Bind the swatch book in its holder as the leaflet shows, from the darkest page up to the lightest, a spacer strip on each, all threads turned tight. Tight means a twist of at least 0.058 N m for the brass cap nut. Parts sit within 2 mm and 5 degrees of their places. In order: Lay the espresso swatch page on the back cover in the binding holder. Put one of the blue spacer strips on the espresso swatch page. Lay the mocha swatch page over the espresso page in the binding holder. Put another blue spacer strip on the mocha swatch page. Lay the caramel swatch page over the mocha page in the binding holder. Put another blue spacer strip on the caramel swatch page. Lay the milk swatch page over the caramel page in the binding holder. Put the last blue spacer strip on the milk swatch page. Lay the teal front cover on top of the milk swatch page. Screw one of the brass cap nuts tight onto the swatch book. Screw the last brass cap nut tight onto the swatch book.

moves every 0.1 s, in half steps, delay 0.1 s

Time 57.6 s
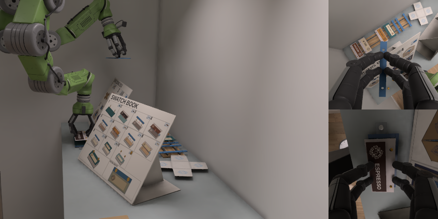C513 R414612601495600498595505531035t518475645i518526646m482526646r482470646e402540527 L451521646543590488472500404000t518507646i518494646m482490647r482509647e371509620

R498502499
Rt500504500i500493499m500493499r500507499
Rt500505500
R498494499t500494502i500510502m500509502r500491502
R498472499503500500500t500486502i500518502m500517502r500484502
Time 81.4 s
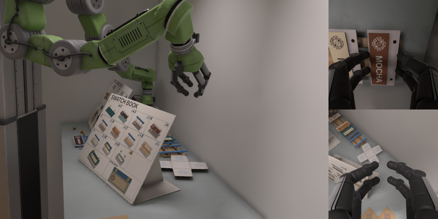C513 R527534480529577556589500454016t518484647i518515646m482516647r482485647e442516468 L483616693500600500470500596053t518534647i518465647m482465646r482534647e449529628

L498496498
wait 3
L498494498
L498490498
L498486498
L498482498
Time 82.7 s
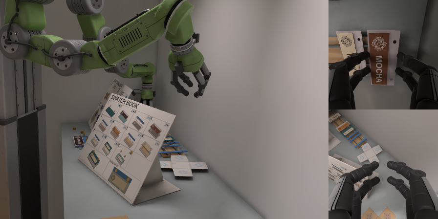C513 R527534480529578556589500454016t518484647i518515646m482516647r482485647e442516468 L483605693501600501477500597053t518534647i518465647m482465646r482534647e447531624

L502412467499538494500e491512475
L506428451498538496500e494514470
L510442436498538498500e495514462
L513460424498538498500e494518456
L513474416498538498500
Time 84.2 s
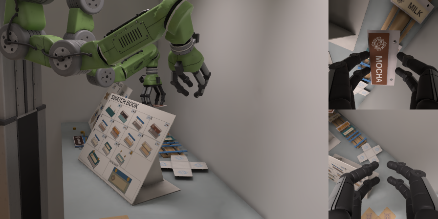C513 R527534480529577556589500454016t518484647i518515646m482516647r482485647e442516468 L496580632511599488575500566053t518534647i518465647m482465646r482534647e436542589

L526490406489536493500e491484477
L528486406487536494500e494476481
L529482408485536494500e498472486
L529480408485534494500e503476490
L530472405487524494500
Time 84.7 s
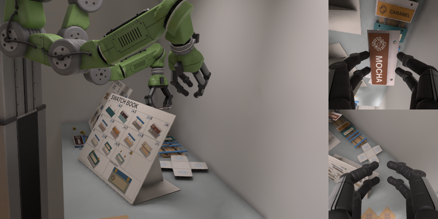C513 R527534479529577556589500454016t518484647i518515646m482516647r482485647e442515468 L503577609510597476591500541053t518534647i518465647m482465646r482534647e434538585

L532468405487512496500
L534462405490504497500
L534458405492498497500
L533452407492496497500
L533448409492494497500
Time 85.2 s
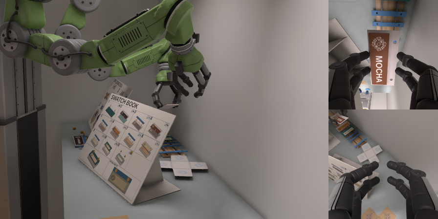C513 R527534479529577556589500454016t518484647i518515646m482516647r482485647e442515468 L512569584511594467595500531053t518534647i518465647m482465646r482534647e436534582

L533446411492494497500
L533444413492496497500
L534440415492496497500
L534438417492496497500
L532438417492496497500
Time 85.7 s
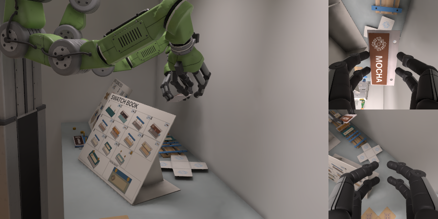C513 R527534479529577556589500454016t518484647i518515646m482516647r482485647e442515468 L523552558515591461594500535053t518534647i518465647m482465646r482534647e445527578

L532438415492496497500
L530440416494496497500
L528442418494496497500
L523454427
L517466443496498499500
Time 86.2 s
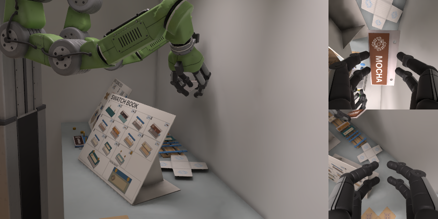C513 R527534479529577556589500454016t518484647i518515646m482516647r482485647e442515468 L531538537518589457592500538053t518534647i518465647m482465646r482534647e454521573

L508480469
hold
hold
hold
hold
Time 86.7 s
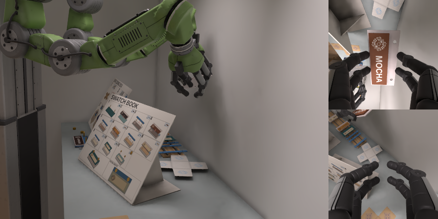C513 R527534479529577556589500454016t518484647i518515646m482516647r482485647e442515468 L534534529518588456592500539053t518534647i518465647m482465646r482534647e457518570

hold
L498500502
L499500504
hold
hold
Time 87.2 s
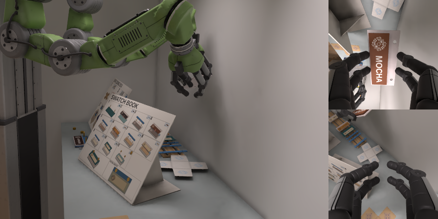C513 R527534479529577556589500454016t518484647i518515646m482516647r482485647e442515468 L534534530518588456592500539053t518534647i518465647m482465646r482534647e457519571

hold
B498501503
B492504512
B483508524
B474511536
B466514548
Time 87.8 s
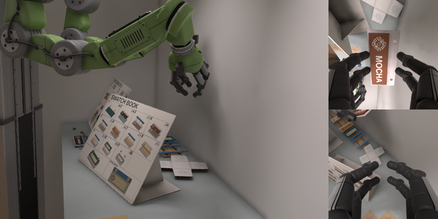C513 R526535487526577558591501459016t518484647i518515646m482516647r482485647e441515472 L530534538520588457590501544053t518534647i518465647m482465646r482534647e452519575

B460517558
B454519566
B449520571
B447521575
B446521577
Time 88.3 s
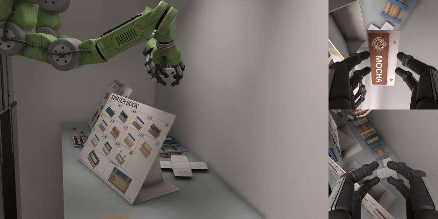C513 R508534531512578562598500481016t518484647i518515646m482516647r482485647e431515494 L500534581530588463577501563053t518534647i518465647m482465646r482534647e420519596

B446521577
B447520574
Li500510498m500509498 B451519569
B457518562
B463516553
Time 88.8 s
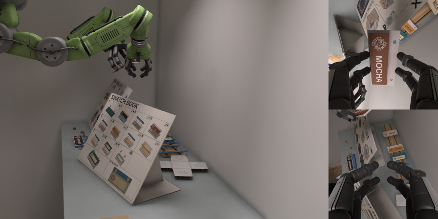C513 R476533574495578563600500509016t518484647i518515646m482516647r482485647e413515517 L455534620539588472557500582053t518534647i518465647m482465646r482534647e373519613

B471513543
Lt500493499i500508499m500508499r500492498 B479509531
R506502497 Lt500500501i500499502m500499502r500500501 B501500498
Lt500501501i500499501m500499502r500500501
Lt500497500i500505500m500504500r500495500
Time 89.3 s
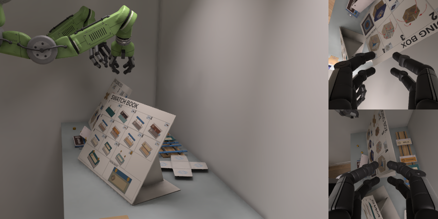C513 R463532585490578562599499517016t518484647i518515646m482516647r482484647e404515525 L438533629542587476550500587036t518527646i518475646m482474646r482525646e355519616

Lt500493499i500510498m500509498r500490498
Lm500509498
Lt500495499m500507499
hold
hold
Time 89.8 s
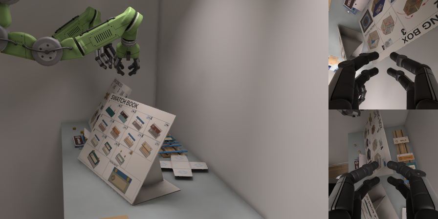C513 R465533585489577562599500517016t518484647i518515646m482516647r482484647e403515525 L440534629541588476550500587020t518520645i518484644m482484644r482516644e354519616

hold
hold
hold
hold
hold
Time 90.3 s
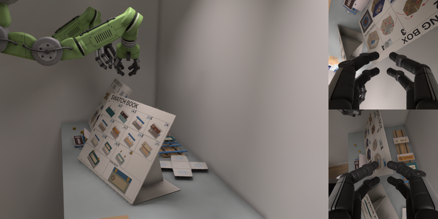C513 R466534585489577562599500517016t518484647i518515646m482516647r482484647e404515525 L441534629541588476550501587018t518519645i518484644m482485644r482516644e354519616

hold
hold
hold
Lt500507502i500490503m500489503r500510503
hold
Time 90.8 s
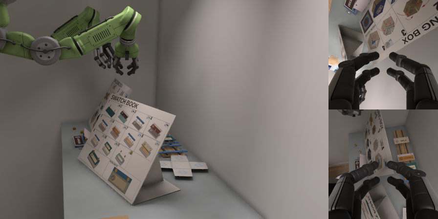C513 R465534585489577562599500517016t518484647i518515646m482516647r482484647e403515525 L440534629541588476550500587019t518519645i518484644m482485644r482516644e354519616

Li500491502m500491502r500509502
Rt500499500i500502500m500502500r500498500 L495498497t500499500i500502500m500502500r500499500
R497496510497494498500t500493500i500508500m500507500r500492500 L488508493504506500500t500493500i500506500m500506500r500495500
R501498526490486497500t500488500i500513500m500513500r500487500 L481528485512512502500i500506500r500495500
R507504543485480494500t500484500i500517500m500516500r500483500 L476552477520518502500i500505500m500505500r500495500
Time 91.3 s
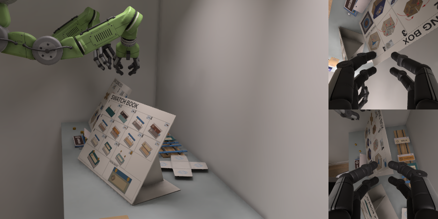C513 R465534587488579561598500520024t518480647i518519647m482520647r482480647e404515525 L439535628540589477552499585025t518521647i518479647m482479647r482521647e354519615

R509508556483474490500t500483500i500518500m500518500r500482500 L473574471522522501500t500495500i500505500m500505500r500495500
R508510562484472488500t500485500i500516500m500516500r500484500 L470580467525524501500t500499499i500502499m500502499r500499499
R505508563484472488500 L467582465526524499500t500495499i500507498m500507498r500494498
R504508562482472487500 L464582466525524496500t500501500i500501500m500501500r500500501
R504508562483472486500 L464582466525522496500t500497499i500505499m500505499r500495499
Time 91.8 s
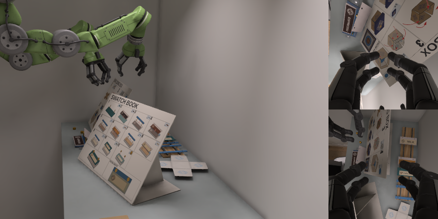C513 R468537602482588543590497544067t518458647i518541647m482541647r482458647e414508538 L431556620537592489569481570013t518515646i518486646m482486646r482516645e344531608

R504508562486472485500 L466580467525522496500t500494498i500508497m500508497r500492497
R505508563487472483500 L466582467525522493500r500491497
R505508563488472481500 L467582465524520491500t500502502i500496502m500496502r500502502
R506508561488472481500 L467584465524520491500i500493503r500506503
R503506539489474480500 L466582467522520490500m500493503
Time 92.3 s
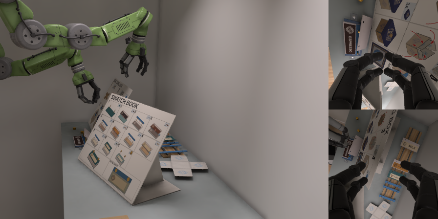C513 R470540618485596526574493567069t518458647i518543647m482543647r482457647e421502554 L423578612541591503579463549006t518512646i518490645m482490645r482511645e325541601

R499504509489474480500 L464582466521518487500
R495498472491474479500 L464582466521518487500
R491492447491474479500 L465582464520518486500i500499500
R489490434491474479500 L471570470517516487500
R489490431493474480500 L475556474513512489500
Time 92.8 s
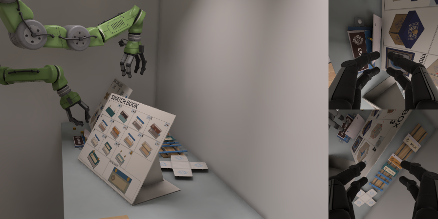C513 R469540615499599514553489584069t518458647i518543647m482543647r482457647e418504557 L414600603552585513581447526013t518515647i518485647m482485647r482515647e306544602

R489492431493476480500e461522459 L486534485507506492500
R490492432494476478500e459516456 L495514493
R490492432494474478500e456518452
R489492431496474479500e456524452
R489492431497476477500e460534454 Le501500498
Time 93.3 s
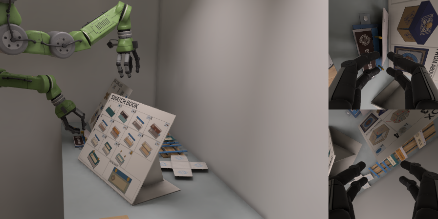C513 R467537597516598511529484595069t518458647i518543647m482543647r482457647e407510546 L412606601556582514579442520014t518515647i518485647m482485647r482515647e302544604

R489492431499476478500e463542456 L498498499e501498498
R491494439499480481500 Le498500499
R493498452499484486500
R495500472500490493500
hold
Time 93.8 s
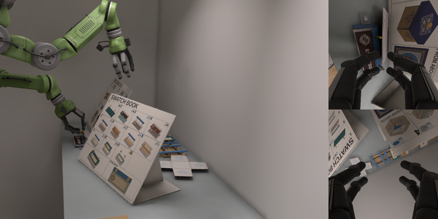C513 R466536582530594515507481598069t518458647i518543647m482543647r482457647e397521534 L412606601556582514579442520014t518515647i518485647m482485647r482515647e302544604

R498500499
hold
hold
hold
R497500498
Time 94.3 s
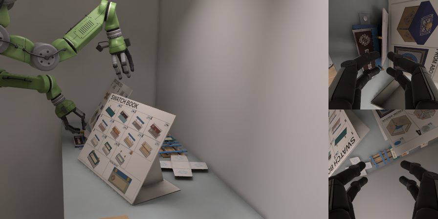C513 R466536581530594515507482598069t518458647i518543647m482543647r482457647e396521534 L412606601556582514579442520014t518515647i518485647m482485647r482515647e302544604

R497502498 L499502497
L499504497
R498502499 L498502499
hold
hold
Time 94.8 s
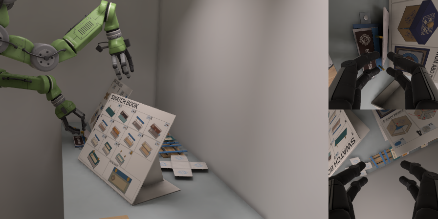C513 R466537581530594515507482598069t518458647i518543647m482543647r482457647e396521533 L412607601556582514579442520014t518515647i518485647m482485647r482515647e302544604

L509514501
L517528503
R498498499 L519528504501500498500
L514522503
L511516501
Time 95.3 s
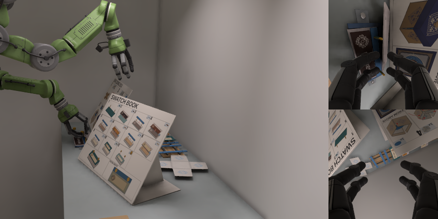C513 R466537581530594515507482598069t518458647i518543647m482543647r482457647e396521533 L416612601556581514579442520014t518515647i518485647m482485647r482515647e305545603

L506514501
L504506500
L500502500
hold
Lt500496500i500503500m500503500r500497500
Lt500494500i500505500m500505500r500495500
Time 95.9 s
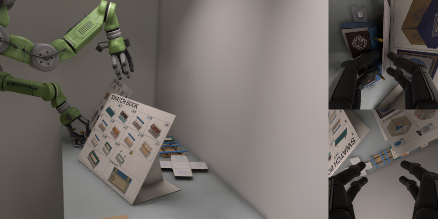C513 R465537581530594515507482598069t518458647i518543647m482543647r482457647e396521533 L417615602557581514579442520014t518515647i518485647m482485647r482515647e308546603

Lt500494500m500506500r500495500
Lt500494500i500505500m500506500r500495500
Lt500499499i500505500m500506500r500495500
Li500505500m500505500r500495500
Lt500497499i500501500m500502499r500498499
